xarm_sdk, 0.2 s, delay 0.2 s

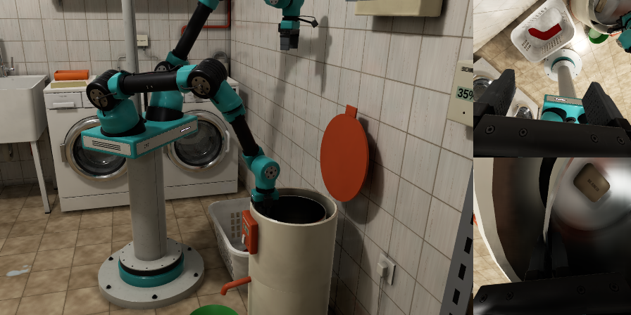R 675 -134 581, 0 0 -100, 76 65 0, 6. L 596 267 1173, 0 0 -100, 0 -100 0, 94. Camera 1197 -1411 1302, -42 84 -34, 89 45 1
right.set_servo_cartesian([674.7, -133.9, 580.6, 179.9, -0.2, 130.5])
right.set_gripper_position(51)
left.set_servo_cartesian([595.5, 267.4, 1173.0, 180.0, 0.0, 0.0])
left.set_gripper_position(850)

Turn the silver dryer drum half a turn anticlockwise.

right.set_servo_cartesian([700.2, -156.9, 580.6, 180.1, 0.2, 149.9])
right.set_gripper_position(37)
left.set_servo_cartesian([595.4, 267.3, 1173.1, 180.0, 0.0, 0.0])
